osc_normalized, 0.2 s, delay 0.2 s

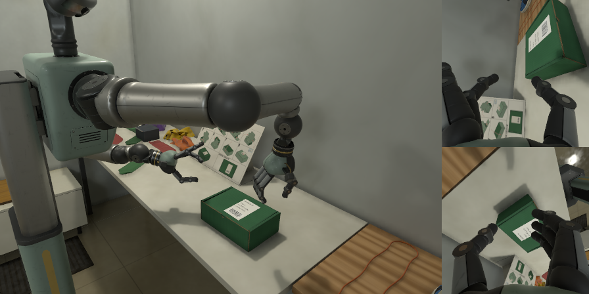R 474 -454 222, 0 11 -99, -89 46 5, 60, tips 0 -42 145, 23 36 146, 0 36 146, -23 36 146. L 424 -111 182, 66 -72 -21, -34 -3 -94, 58, tips 0 38 145, 23 -102 129, 0 -38 147, -23 -101 131. Base. Camera -166 -961 702, 59 71 -38, 77 -63 2

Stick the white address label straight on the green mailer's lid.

[-0.017, -0.068, 0.020, 0.015, 0.009, -0.066, 0.05, 0.000, 0.000, 0.000, 0.000, 0.000, 0.000, 0.000, 0.000, 0.000, 0.000, 0.000, 0.000, 0.000, 0.000, 0.000, 0.000, 0.000, 0.000, 0.05, 0.000, 0.000, 0.000, 0.000, 0.000, 0.000, 0.000, 0.000, 0.000, 0.000, 0.000, 0.000, 0.000, 0.000, 0.000]
